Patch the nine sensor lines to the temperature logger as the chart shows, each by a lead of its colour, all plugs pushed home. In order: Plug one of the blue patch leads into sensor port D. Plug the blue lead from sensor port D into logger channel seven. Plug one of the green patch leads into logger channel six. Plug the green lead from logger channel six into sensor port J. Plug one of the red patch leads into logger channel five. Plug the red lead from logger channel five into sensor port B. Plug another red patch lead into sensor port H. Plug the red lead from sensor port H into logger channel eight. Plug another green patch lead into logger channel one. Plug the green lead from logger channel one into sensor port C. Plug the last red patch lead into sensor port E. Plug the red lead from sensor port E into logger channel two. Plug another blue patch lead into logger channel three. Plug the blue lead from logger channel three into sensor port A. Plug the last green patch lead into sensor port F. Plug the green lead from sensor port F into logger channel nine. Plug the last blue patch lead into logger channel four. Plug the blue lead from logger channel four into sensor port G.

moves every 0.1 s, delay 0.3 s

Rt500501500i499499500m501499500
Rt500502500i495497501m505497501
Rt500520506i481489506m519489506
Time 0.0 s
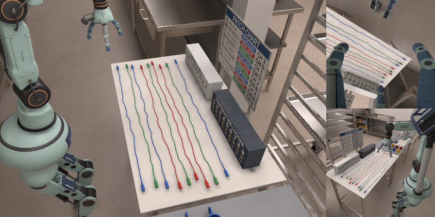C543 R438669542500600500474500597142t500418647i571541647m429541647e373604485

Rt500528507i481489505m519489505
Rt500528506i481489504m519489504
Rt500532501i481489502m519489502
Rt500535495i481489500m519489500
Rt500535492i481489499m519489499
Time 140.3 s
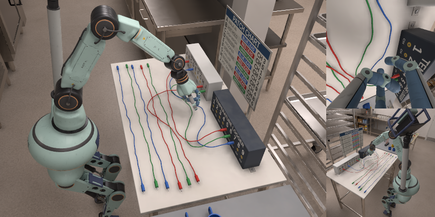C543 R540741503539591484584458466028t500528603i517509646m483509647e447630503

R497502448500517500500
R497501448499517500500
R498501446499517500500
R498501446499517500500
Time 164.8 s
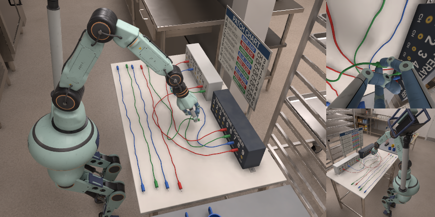C543 R541742493543590493589457486017t500528601i510501643m489502643e447630499

R515504534500483500500
R520510526500486500500
R519513516501491500500
R514511507501495499500
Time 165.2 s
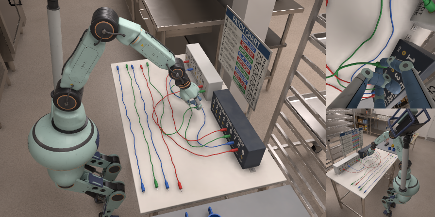C543 R546742510543590504590457510017t500528601i510501643m489502643e450632502

R508506502
hold
hold
hold
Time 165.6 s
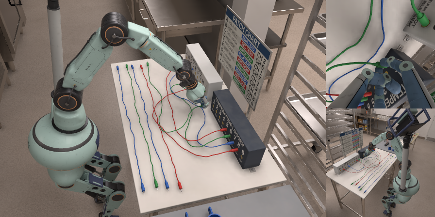C543 R552746515543590509588457519017t500528601i510501643m489502643e457637503

R504503500500500499500
R508506501500501498500
R510505502
R509503502
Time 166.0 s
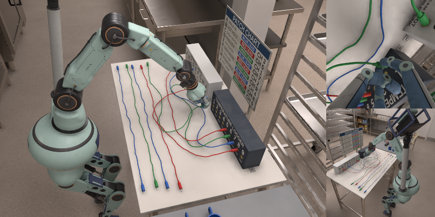C543 R553747515543590509588456518017t500528601i510501643m489502643e457637503

R507501502
R506500502
R506500502
R506500501
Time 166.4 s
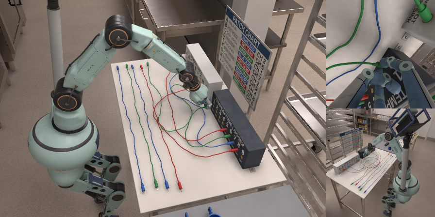C543 R557748516544589508588455518017t500528601i510501643m489502643e460640504

R506499501
R506500501
hold
R503500501
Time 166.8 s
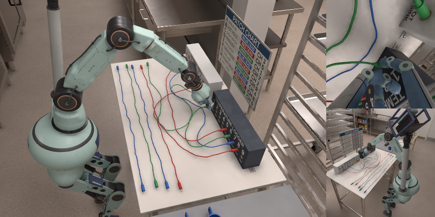C543 R559748516544589508588455518017t500528601i510499643m488500642e461641504

R500500500
R499500500
R499500500
hold
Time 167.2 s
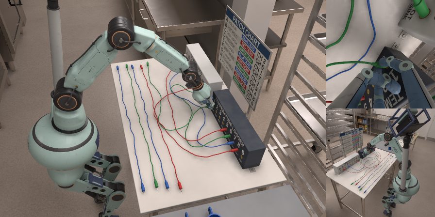C543 R560748517544589508588455518017t500528601i510499643m488499642e462641504

hold
Ri508504499m492504499
hold
Rt500500501i508504499m492504499
Ri510507502m491506501
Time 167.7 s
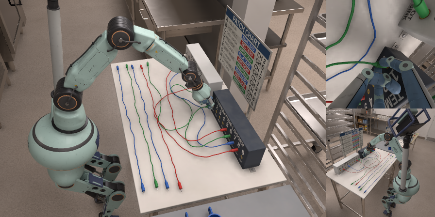C543 R559748517544589508587455518018t500528601i510500643m488500642e462641504

Rt500500502i504506504m498505503
Rt500500501i500504504m502504504
Ri497502503m505502503
Ri496501501m504501502
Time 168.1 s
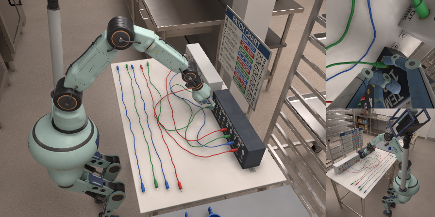C543 R559748517544589509587455518032t500528602i521507643m478507642e462641504

Ri497500501
hold
hold
R494501498500499501500
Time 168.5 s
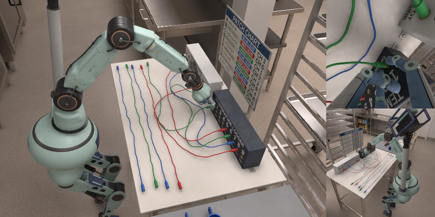C543 R559748517544589509587455518029t500528602i517510646m483509646e462641504

R489502495500497502500
R489502495500497502500
R491502496500498502500
R495501498
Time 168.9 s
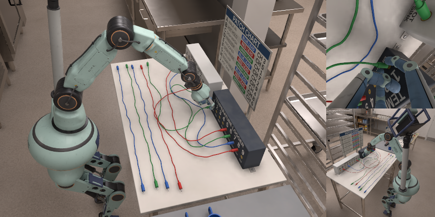C543 R557749516543590509588456519028t500528602i516509647m483509646e461640503

hold
hold
Ri492496500m508496500
hold
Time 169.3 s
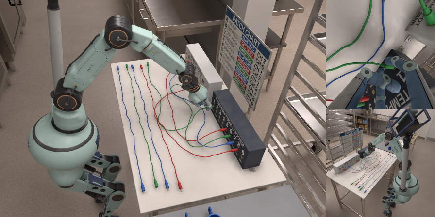C543 R554749515541590510588457521028t500528602i516509647m483509646e460639503

Ri491495500m508496501
Rm505497500
Ri492496498m508497499
Ri491497497m511496498
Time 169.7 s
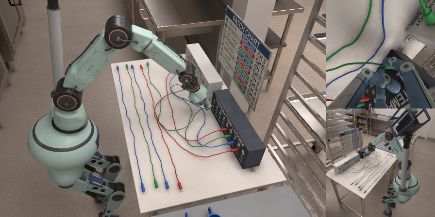C543 R554749515541591510588458521019t500528602i510506647m489506647e460639503

Ri489497496m512496497
Rt500500499i488498494m514496494
Ri488499493m513497492
Ri489501494m510500494
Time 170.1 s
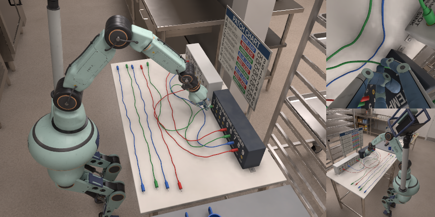C543 R554749515541591510588457521015t500528602i509503648m492504649e460639503

hold
hold
R501499501
R502498501
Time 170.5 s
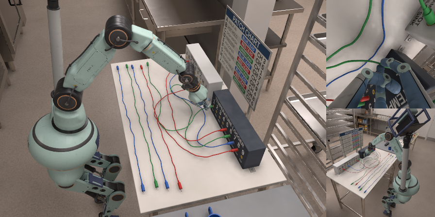C543 R554749515541591510588458521015t500528601i508504647m492504648e460639503

R504498501
R506498502
R508498502t500500499i498502500m502501499
R509499502i497505500m504503498
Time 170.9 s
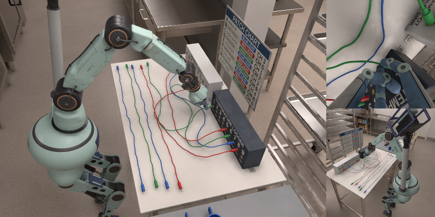C543 R555749515541591510588458521015t500528601i508503647m491503647e460639503

R509500502i496509501m506507499
R508500502t500500501i494514501m508512499
R507500502i496514502m507512500
Rt500500502i496515503m507513501
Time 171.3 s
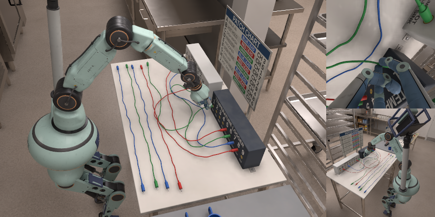C543 R557748515541591510588458521015t500528600i509499646m491499646e461640503

hold
hold
Rt500500498i508505500m492505500
Ri508504500m492504500
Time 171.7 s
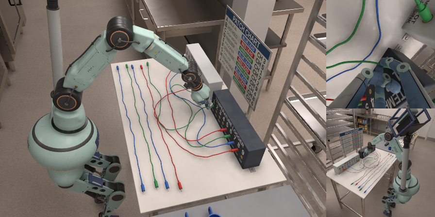C543 R557748515541591510588458521015t500528603i509502648m491502647e461641503

Ri508505500m492505500
Ri507506499m493505499
Ri504504500m496504500
Rt500500501i501503500m499503500
Rm501502501
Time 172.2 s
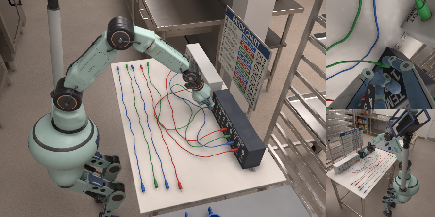C543 R559748516541591510588458521025t500528600i516505647m484506647e462641503

Rt500500502i498501500m502501500
hold
hold
R495492499500498500500
R489484499500495500500
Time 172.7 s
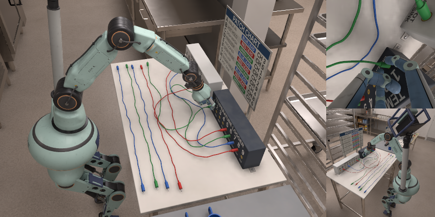C543 R558748516541591510588458521029t500528602i517509647m483510647e462641503

R480481504500492500500
R474482513500489500500
R471490527499487500500
R469498539499485501500
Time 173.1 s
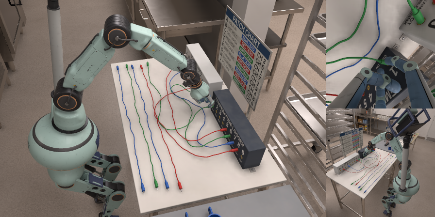C543 R554742516541590513586457527029t500528603i517509647m483510646e456636502

R469502543500484501500
R470502543501484500500
R471502542501484500500
R470501543500484501500
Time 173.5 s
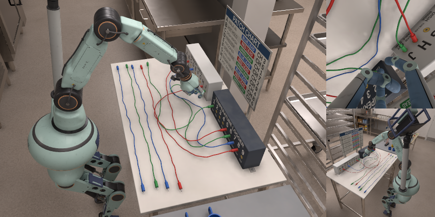C543 R540740532537591521578458546029t500528603i517509647m483510646e448631505

R470502543500484501500
R471502542500484501500
R470502542500484501500
R470501543501485500500
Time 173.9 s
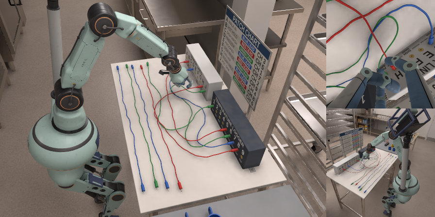C543 R527741551531591529565458563029t500528603i517509647m483510646e444629509

R470501543501485500500
R470502543500484501500
R470502543500484501500
R471502543501484500500
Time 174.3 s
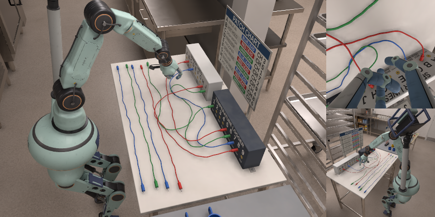C543 R513742570523591535548458577029t500528603i517509647m483510646e441629514

R471502542501484500500
R471501542500484501500
R470501543500484501500
R470502543501484500500
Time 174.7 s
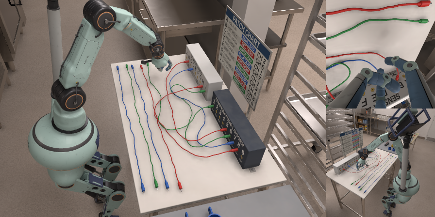C543 R500743589514591540528458586029t500528603i517509647m483510646e441630520

R471503542501485500500
R472506541501485501500
R479514535501486501500
R487522526500488500500
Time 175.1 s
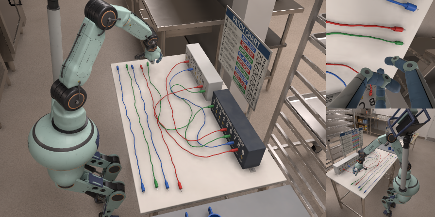C543 R487744608504591541507458591029t500528603i517509647m483510646e441633529

R493522516500492500500
R497517508501496500500
R500509503501498500500
R500503500
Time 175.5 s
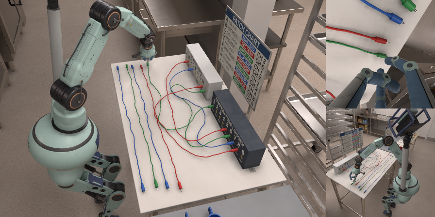C543 R480752620496591541491459591029t500528603i517509647m483510646e444640538

hold
R500500500
hold
R501503500
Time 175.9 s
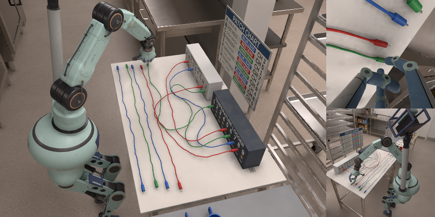C543 R479754621495591542489458590029t500528603i517509647m483510646e445641539

R501505500
R501505500
R501505500
R500506500
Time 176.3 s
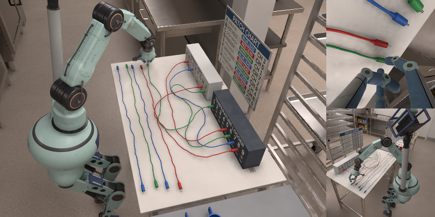C543 R480755621495591542490458590029t500528603i517509647m483510646e445642540

R500506500
R500506500
R500505500
R500503500
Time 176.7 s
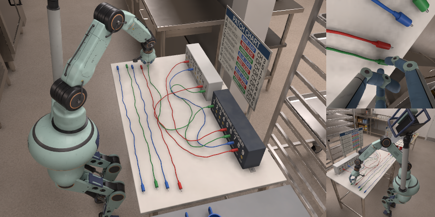C543 R480758621495591542489458590029t500528603i517509647m483510646e446643541

R500502500
R500502500
R500502500
R500502500
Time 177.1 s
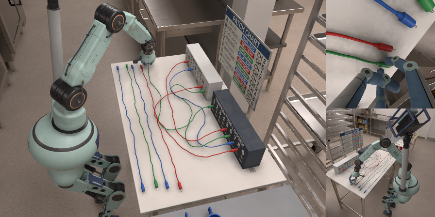C543 R480759621495591542490458590029t500528603i517509647m483510646e446644541

R500503500
R500500500
hold
hold
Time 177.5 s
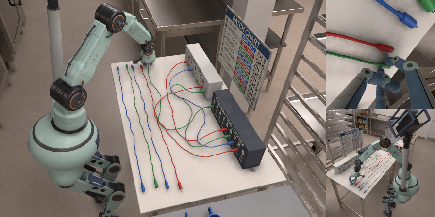C543 R480760621495591542490458590029t500528603i516510647m483510646e447644542

hold
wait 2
Ri501500500
R500499500
hold
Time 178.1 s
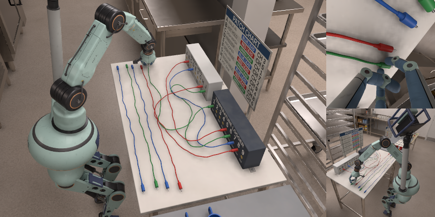C543 R480760621495591542490458590029t500528603i516510647m483510646e447644542

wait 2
Ri487493495m513493496
Ri484491491m516491491
Ri484491491m516491491
Ri484492490m516492490
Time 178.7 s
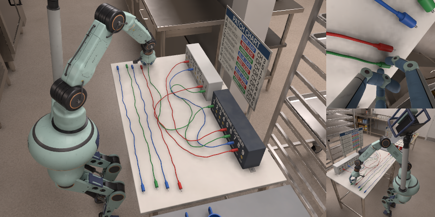C543 R480759621495591542490458590029t500528603i517510647m483510646e446644541

Ri482495489m517495489
Ri482497490m518497490
Rt500500498i482499490
hold
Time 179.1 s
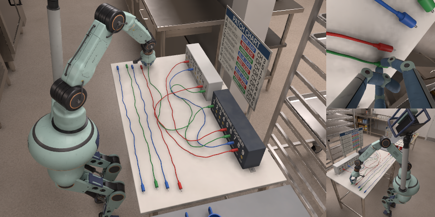C543 R480759621495591542490458590017t500528603i511501643m489501643e446644541

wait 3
R500491500500502500500
R500480500500504500500
R504473498501508500500
R508473496500512500500
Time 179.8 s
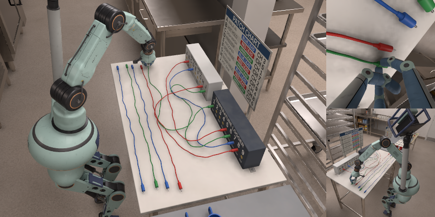C543 R480759621495591542490458590017t500528601i511501643m489501643e446643541

R514482493500515500500
R519490492500518500500
R522495491500519500500
R521496491500519500500
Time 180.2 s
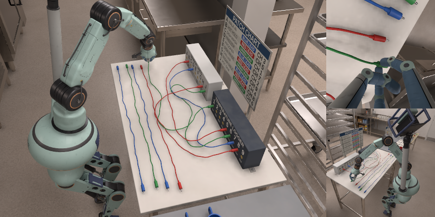C543 R483748620502591542503458591017t500528601i511501643m489501643e442638536

R521497490500519500500
R521497491500519500500
R522496491500519500500
R521496491500519499500
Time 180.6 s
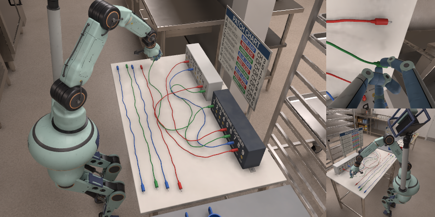C543 R492746616513591540529458586017t500528601i511501643m489501643e442637534

R520496491500519499500
R520496491500519500500
R522496490500519500500
R522496491500519500500
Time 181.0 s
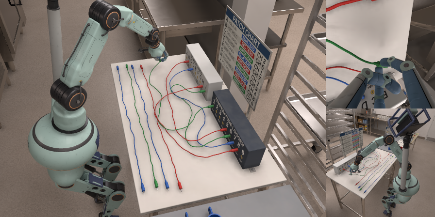C543 R502744611525590535552457574017t500528601i511501643m489501643e443637533

R521497491500519500500
R521496492500518499500
R521496492500519499500
R522498492500519500500
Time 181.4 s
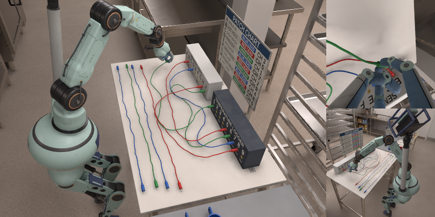C543 R512742607533591527571458556017t500528601i511501643m489501643e445638534

R525504495500517500500
R527510499500514500500
R523513503500510499500
R517511504500506499500
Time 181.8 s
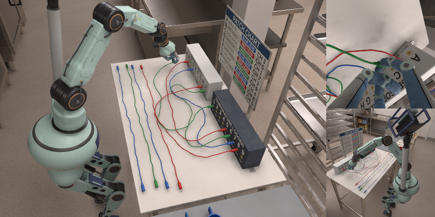C543 R521741603539590517584457534017t500528601i511501643m489501643e448642536

R508506502
hold
hold
R505502500
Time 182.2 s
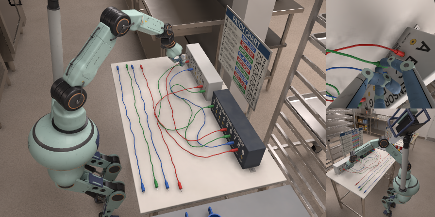C543 R531746604541590511588457523017t500528601i511501643m489501643e453648540

R509505501500499500500
R510505501
R508503502
R506501502
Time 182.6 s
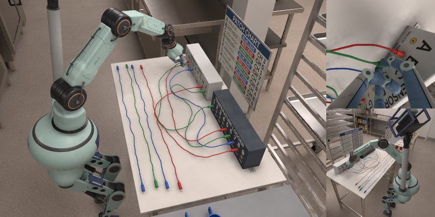C543 R532747604542590511587457523017t500528601i511501643m489501643e454650541

R506500502
R506500501
R506500501
R506499502
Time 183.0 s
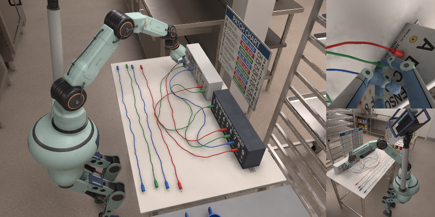C543 R536748605541590511587457523017t500528601i511501643m489501643e456652542

R506499502
R505500501
hold
R500500500
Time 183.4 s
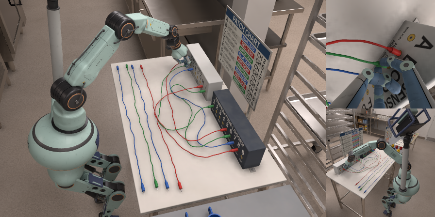C543 R537748605541590511587457524017t500528601i511500642m489499642e457654542

R499500499
hold
hold
R500500500
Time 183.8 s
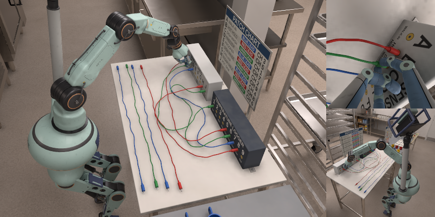C543 R538748605541590511587457524017t500528601i511500642m489499642e457653542

hold
Ri501503498m499503498
Rt500500499i508504499m492504499
hold
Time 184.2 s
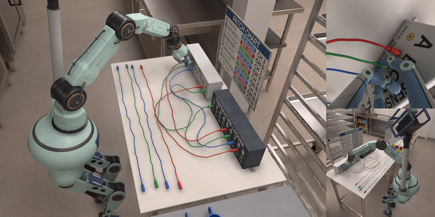C543 R538748605542590511587457523017t500528601i511500642m489499643e457653542

Ri508504499m492504499
Rt500500501i505505503m495506503
Ri500505504m499505504
Rt500500502i496502503m503503503
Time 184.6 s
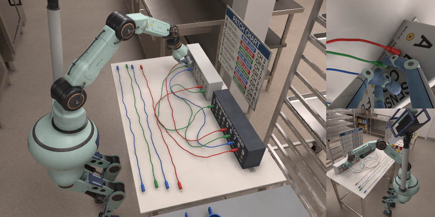C543 R538748605542590511587457523027t500528600i518504641m483503641e457653542

Rt500500502i497502503m503502503
hold
hold
hold
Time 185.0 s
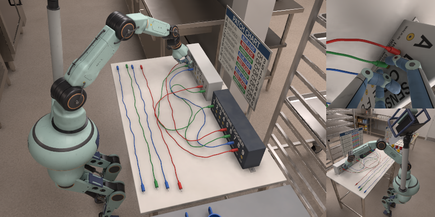C543 R538748605542590511587457523029t500528602i517509645m483508645e457653542

hold
R495501499500501500500i499500500
R490503497
R489503497499501500500
R491502498499502501500
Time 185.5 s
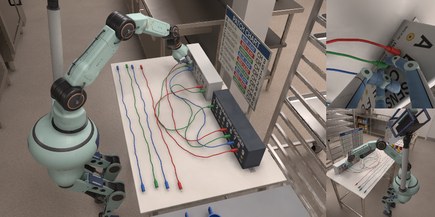C543 R537748605542590511587457523029t500528603i517510646m483509646e456653542

R495501499
R498500499500500500500
R500500500
hold
